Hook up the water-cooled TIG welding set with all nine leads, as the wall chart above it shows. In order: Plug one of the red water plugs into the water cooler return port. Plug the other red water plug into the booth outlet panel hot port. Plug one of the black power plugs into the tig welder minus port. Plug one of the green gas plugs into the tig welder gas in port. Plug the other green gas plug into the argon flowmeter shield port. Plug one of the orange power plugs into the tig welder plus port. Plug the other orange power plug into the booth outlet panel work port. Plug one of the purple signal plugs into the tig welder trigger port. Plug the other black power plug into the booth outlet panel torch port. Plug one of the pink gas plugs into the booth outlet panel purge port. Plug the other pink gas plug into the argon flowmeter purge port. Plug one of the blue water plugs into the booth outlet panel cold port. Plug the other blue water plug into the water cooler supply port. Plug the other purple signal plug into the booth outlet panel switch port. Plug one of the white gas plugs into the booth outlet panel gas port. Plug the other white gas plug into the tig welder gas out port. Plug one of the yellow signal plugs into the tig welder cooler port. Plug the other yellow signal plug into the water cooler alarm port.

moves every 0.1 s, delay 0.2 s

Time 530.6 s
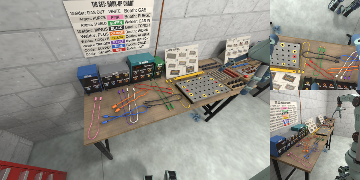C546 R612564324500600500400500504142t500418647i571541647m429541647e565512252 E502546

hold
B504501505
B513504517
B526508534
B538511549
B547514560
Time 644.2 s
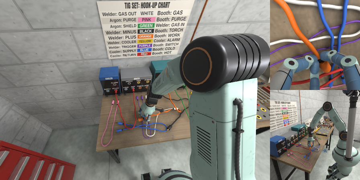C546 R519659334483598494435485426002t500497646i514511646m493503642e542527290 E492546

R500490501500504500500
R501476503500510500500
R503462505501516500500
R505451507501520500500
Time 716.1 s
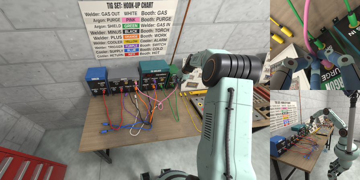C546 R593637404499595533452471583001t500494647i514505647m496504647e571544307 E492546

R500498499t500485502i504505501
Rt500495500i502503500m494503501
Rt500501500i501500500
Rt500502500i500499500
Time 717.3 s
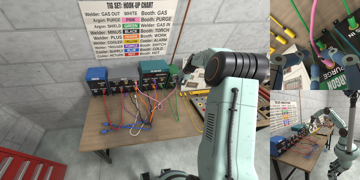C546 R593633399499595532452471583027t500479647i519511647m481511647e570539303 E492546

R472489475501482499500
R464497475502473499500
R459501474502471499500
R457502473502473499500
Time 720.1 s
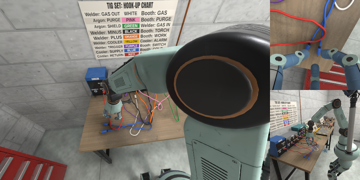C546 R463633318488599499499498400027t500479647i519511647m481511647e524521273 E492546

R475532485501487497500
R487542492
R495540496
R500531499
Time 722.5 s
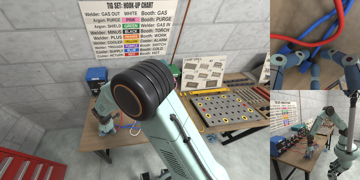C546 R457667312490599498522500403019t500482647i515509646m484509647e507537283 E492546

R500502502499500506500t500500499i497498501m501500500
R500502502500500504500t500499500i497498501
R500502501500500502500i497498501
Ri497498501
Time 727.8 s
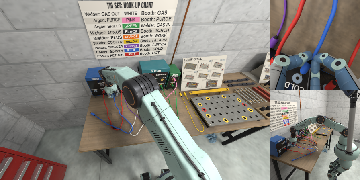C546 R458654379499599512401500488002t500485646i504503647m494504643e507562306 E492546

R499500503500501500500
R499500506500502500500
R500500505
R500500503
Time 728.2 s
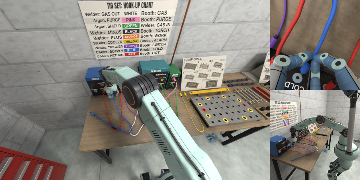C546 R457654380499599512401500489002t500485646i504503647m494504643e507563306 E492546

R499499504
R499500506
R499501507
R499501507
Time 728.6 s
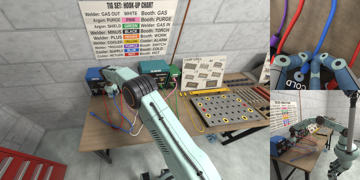C546 R457653382499599512401500489002t500485646i504503647m494504643e506566307 E492546

R499501506
R499499507t500514493i482488487m510493494
Rt500516492i479487484m513492492
Rt500519489i476485480m515490489
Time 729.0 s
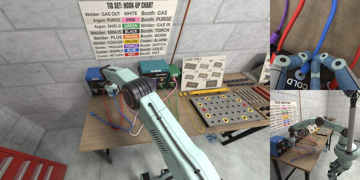C546 R457654384499599512401500489002t500485646i504503647m494505643e506569309 E492546

Rt500521488i473483477m518488486
Rt500524486i471482473m521487483
Rt500526484i468481470m523485480
R500500500
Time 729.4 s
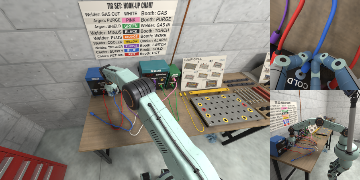C546 R457654384499599512401500489001t500485646i504503647m495505643e506569309 E492546

R501500494
R501501491501500500500
R501502490t500523486i471482473m521487483
R501502493t500518490i477486481m514491490
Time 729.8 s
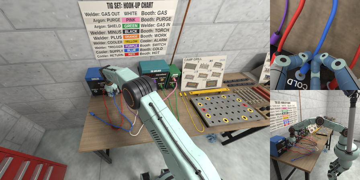C546 R457654381499599512401500489001t500486646i504503647m495504643e506565307 E492546

Rt500512494i484489488m508495495
hold
hold
R500498502498500500500
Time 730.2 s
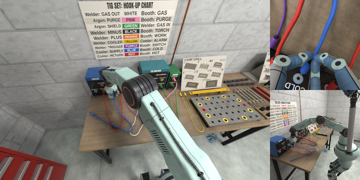C546 R457654380499599513401500489002t500485647i504503647m494504643e507563306 E492546

R499496504497501500500
R500497504
R500498503
R499499503
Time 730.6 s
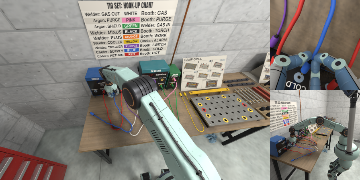C546 R457653381499599510400500490002t500485647i504503647m494504643e506566307 E492546

R499499505
R499500506
R499501506
R499501507
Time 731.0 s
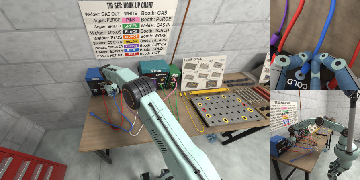C546 R457653383499599510400500490002t500485647i504503647m494504643e506568308 E492546

R499500508t500515492i480487485m511492493
R499499507t500518490i477486482m514491490
Rt500520488i474484478m517489487
Rt500523487i472483475m519488485
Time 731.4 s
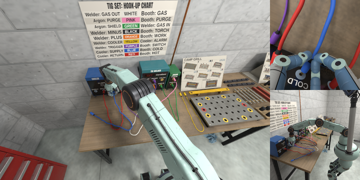C546 R457653384499600509400500490002t500485647i504503647m494504643e505571310 E492546

R499500506501499500500t500525485i469481471m522486482
Rt500526484i468481470m523485481
hold
R500501506
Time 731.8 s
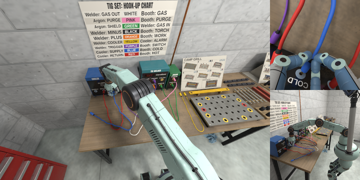C546 R457653384500600509401500490001t500485646i504503647m495504643e505571310 E492546

R501501501
R501500496
R501502492
R501504490
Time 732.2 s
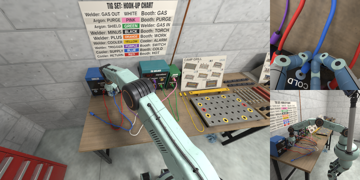C546 R457653383499600510401500490001t500486646i504503647m495504643e506569309 E492546

R501503493t500521488i474484477m517489487
Rt500515492i480488485m510493493
R500500500t500512494i483489488m508495495
hold
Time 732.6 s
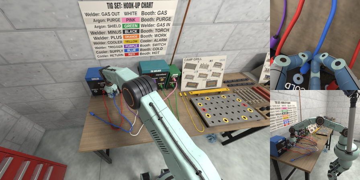C546 R457655380499599510401500490001t500485646i504503647m495504643e506566307 E492546

hold
R500499501501501500500
R500498502502501500500
R500498502
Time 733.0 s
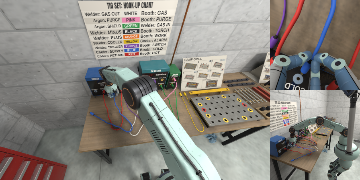C546 R457654380499599511400500490002t500485647i504503647m494504643e506565307 E492546

R500499502
R500500504
R499500506
R499500506
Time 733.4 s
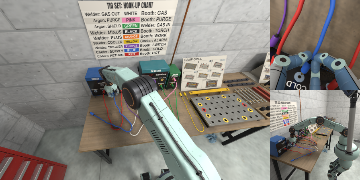C546 R457654382499599512400500490002t500485647i504503647m494504643e506566307 E492546

R499501506
R499500506
R499500508t500516492i480487485m511492493
Rt500518490i477486481m514491490
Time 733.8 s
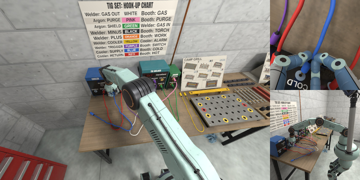C546 R457654384500599511400501490002t500485647i504503647m495504643e506569309 E492546

Rt500521488i474484478m517489487
Rt500523487i471483475m519487485
Rt500525485i469481471m522486482
Rt500526483i468481469m523485480
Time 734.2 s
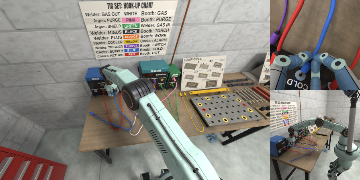C546 R457654384500599511400501491001t500485647i504503647m495504643e505570310 E492546

R500499501
R501499495t500526484
R501500492
R501502490
R501501493t500521488i473484477m517489487
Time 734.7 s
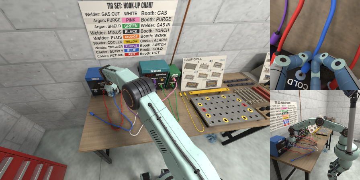C546 R457654382499599512400500491001t500486646i504503647m495504643e506566307 E492546

Rt500515492i480488485m510493493
Rt500512494i483489488m507495495
hold
hold
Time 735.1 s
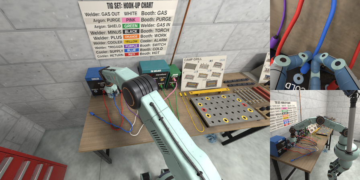C546 R457654380499599512400500490001t500485646i504503647m495504643e506564307 E492546

R499498501500501500500
R498497502
R499498502
R499499502501500500500
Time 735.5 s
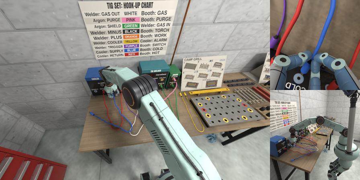C546 R457654381499599512400500491002t500485647i504503647m494504643e506565307 E492546

R499499504
R499499506
R499501507
R499502506
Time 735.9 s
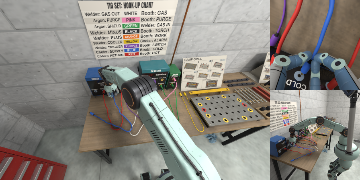C546 R457653382499599513400500491002t500485647i504503647m494504643e506566307 E492546

R499500506
R499499508t500516492i480487485m511492493
Rt500518490i477486481m514491490
R500500507t500521488i474484478m517489488
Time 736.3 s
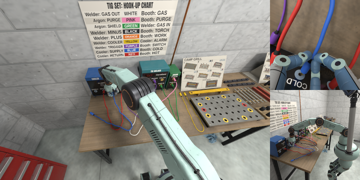C546 R456654384500599512400501491002t500485647i504503647m494504642e505570309 E492546

Rt500523486i471483474m519488485
Rt500525485i469481471m521486483
R500499505t500526484i468481469m523485481
R500499501
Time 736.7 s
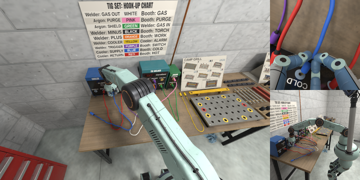C546 R456654384500599512400501491001t500485646i504503647m495504642e505570309 E492546

R501499496
R502502492
R503503490
R502502493t500521488i473484477m517489487
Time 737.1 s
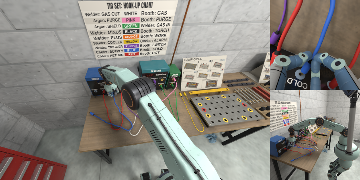C546 R457654382499599513400500491001t500486646i504503647m495504642e506566307 E492546

Rt500515492i480488485m510493493
Rt500512494i483489488m507495496
hold
Rt500513494
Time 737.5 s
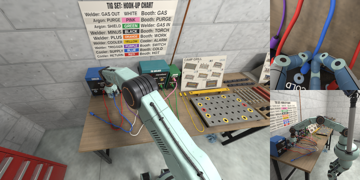C546 R457654380499599513400500491001t500485646i504503647m495504643e506564306 E492546

R500498501499501500500m508494495
R501497503499502500500
R501497504t500501500i498498499m497500504
R500498503
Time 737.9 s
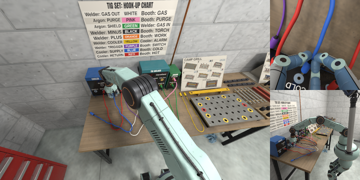C546 R457654380499599512400500492002t500485647i504503648m495504643e506565307 E492546

R500499503t500501499m498500503
R500500505t500502499m503498501
R499501506m504498500
R499502507m505497500
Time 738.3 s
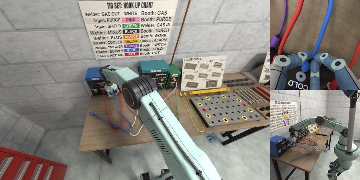C546 R458653382500599512400500493006t500483648i505504648m491505647e506566308 E492546

R499500507m506497499
R499499507m505496499
Rt500506498i490495495m507496496
Rt500515493i477489485m520490486
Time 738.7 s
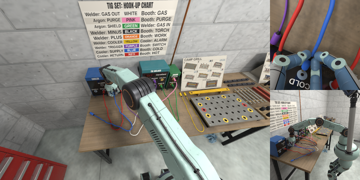C546 R457653385500599512400500493003t500485647i507502649m494503648e506570309 E492546

Rt500523486i467483472m530484474
Rt500524484i467484468m533484469
Rm532484470
R500498498t500521487i469485471m531485472
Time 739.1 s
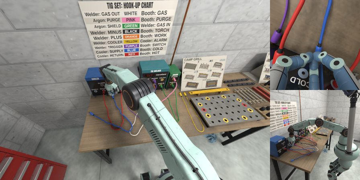C546 R457654385500599512400500493000t500491645i505499647m495500647e506570309 E492546

R501490493500502500500t500511493i481492483m518492484
R500486490500508501500t500496499i502504495m498503496
R498493493499521503500t500488502i514510500m485510500
R496504498498532504500t500487503i514510501m485509502
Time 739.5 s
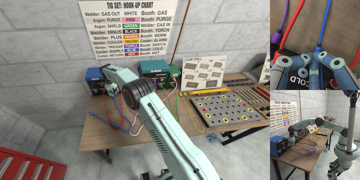C546 R457651384500599512400500496000t500491644i506500646m495501646e506566307 E492546

R496511501497537504500m487508503
R495512502497536504500t500496501m494504501
R496509502497530503500i502501500
R497507501498522502500t500501500i500501500m500501500
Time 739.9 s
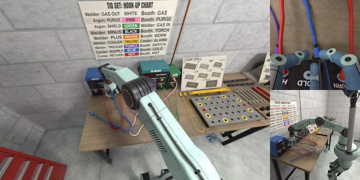C546 R456653382499600509409495542026t500478647i519510647m481510646e505570309 E492546

R498505500498515502500i499500500
R499503500499509502500m501500500
R500501501500504501500i499500500
R500500500
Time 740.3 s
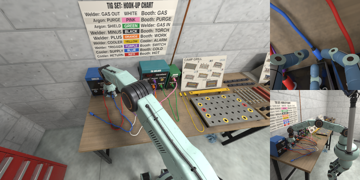C546 R454655383498600507426494567028t500479647i519511647m481511646e505574310 E492546

Rm501500500
hold
R501501500500499500500
R503504501500496500500
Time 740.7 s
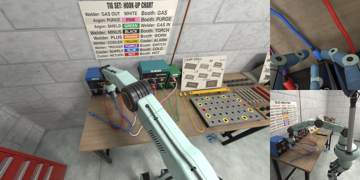C546 R454656383498600507427494568027t500479647i519511647m481511646e505574310 E492546

R506509502500493500500
R508515502500491500500
R507519502500491500500
R505520501500494500500
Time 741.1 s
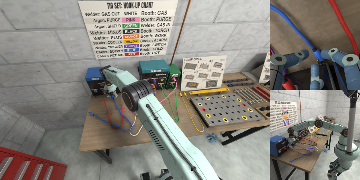C546 R457659383497600507421494561026t500479647i519511647m482511646e506574311 E492546

R502517500
R500511500500500500500
R500507500
hold
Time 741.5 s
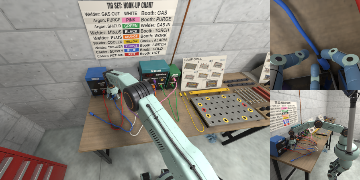C546 R458666384497600506418494557026t500479647i519511647m482511646e506577312 E492546

hold
R499501499501500500500t500502500i498499500m501499500
R499502497503500501500t500505500i496498500m504498500
R498502497505500502500i496498500
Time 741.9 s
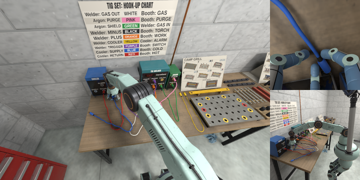C546 R458667384497600507418494557026t500479646i518510647m482511646e506577312 E492546

R498503498506500503500t500504500i496498500m504498500
R498503499505500503500t500504501i496497500m504498500
R498503499503500502500t500503501i495497500m504497500
R498503500502500501500t500503501i500500499m500500499
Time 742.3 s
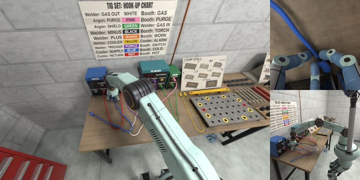C546 R457667383494599514418487556016t500486646i515508647m485509647e506570310 E492546

R499503500t500504500i500501499m500501499
Rt500504500
Rt500504501
Rt500503501
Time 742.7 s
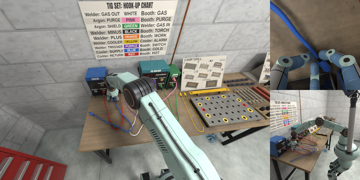C546 R457667383493599516419485556013t500491646i515509647m485509646e507569309 E492546

Rt500504501
Rt500505500
Rt500505500
Rt500505497i494495497m505497498
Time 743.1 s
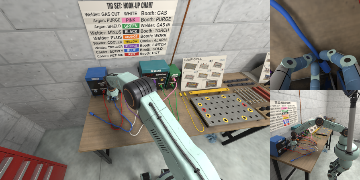C546 R457667383493599516419485556011t500495647i515511647m485509646e507569309 E492546

Rt500514491i482487489m517489490
R499501501t500522484i471480479m528484481
R499493501t500525482i469479476m527484479
R499485501m523487481
